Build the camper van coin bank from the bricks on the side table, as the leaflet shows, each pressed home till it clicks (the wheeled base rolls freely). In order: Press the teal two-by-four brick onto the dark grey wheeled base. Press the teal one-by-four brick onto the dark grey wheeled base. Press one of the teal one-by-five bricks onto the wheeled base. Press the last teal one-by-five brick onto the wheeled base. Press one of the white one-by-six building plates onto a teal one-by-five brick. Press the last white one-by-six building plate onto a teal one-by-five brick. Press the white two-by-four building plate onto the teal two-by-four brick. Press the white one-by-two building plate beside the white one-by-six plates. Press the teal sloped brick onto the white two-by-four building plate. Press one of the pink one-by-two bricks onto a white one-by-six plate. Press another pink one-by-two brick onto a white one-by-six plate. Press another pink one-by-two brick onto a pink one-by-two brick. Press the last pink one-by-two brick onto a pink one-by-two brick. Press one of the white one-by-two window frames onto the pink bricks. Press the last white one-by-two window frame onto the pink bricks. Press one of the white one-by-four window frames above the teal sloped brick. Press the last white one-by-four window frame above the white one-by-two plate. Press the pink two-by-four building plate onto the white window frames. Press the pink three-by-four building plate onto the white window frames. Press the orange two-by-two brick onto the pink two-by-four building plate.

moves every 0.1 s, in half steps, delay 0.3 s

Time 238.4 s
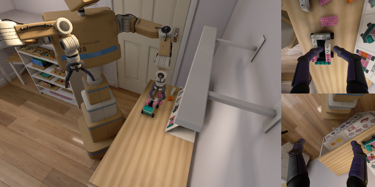C544 R425644413499600500589500546126t500426646i500574647e380567389 L541693433497600501591503459027t500522646i500478647e547596480

L533478532500476500500
L542496541502466499500
L546504544502462499500
L547508545502460499500
L547510545501460497500
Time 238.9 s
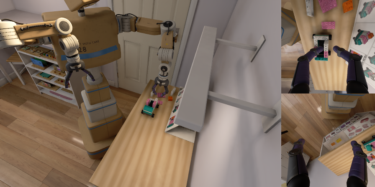C544 R425644413499600500589500546126t500426646i500574647e380567389 L546684438497600500595503468027t500522646i500479647e550592486

L547510545501460497500e513506534
L545508546500462500500e512506535
L547506545500462500500e508506532
L544508545501462497500
L546508544501460497500
